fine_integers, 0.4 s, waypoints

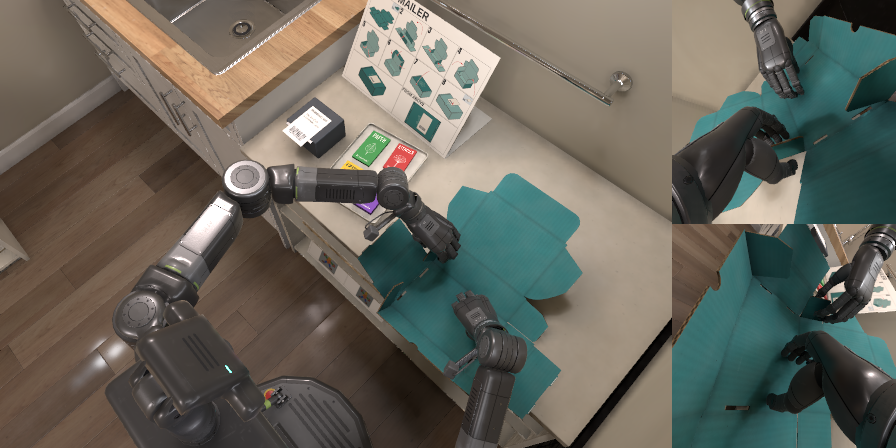R 552 -135 799, 24 -7 -97, 26 96 -1, 65, tips 15 7 124, 21 87 125, 4 87 126, -13 87 122, -28 89 109. L 606 40 841, 18 -2 -98, -11 99 -4, 35, tips 15 -22 124, 21 -72 125, 4 -72 125, -13 -72 122, -27 -75 109. Base. Camera 177 -246 1979, 24 39 -89, 75 -66 -9
55209,-13539,79928,3852,28687,-577,6486,1505,701,12404,2124,8677,12533,364,8697,12570,-1261,8712,12164,-2785,8933,10921,60625,3997,84149,-1637,29593,-514,3476,1510,-2209,12424,2078,-7161,12511,395,-7208,12477,-1256,-7237,12195,-2748,-7451,10908,0,0,0

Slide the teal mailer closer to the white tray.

55083,-13596,78733,3832,28792,-1050,6763,1513,711,12406,2377,9280,12465,375,8676,12585,-1257,8718,12160,-2773,8937,10936,60621,3958,84109,-1640,29607,-521,2649,1510,-2709,12424,2078,-6762,12511,395,-6808,12477,-1256,-6637,12195,-2748,-6951,10908,4,-17,5
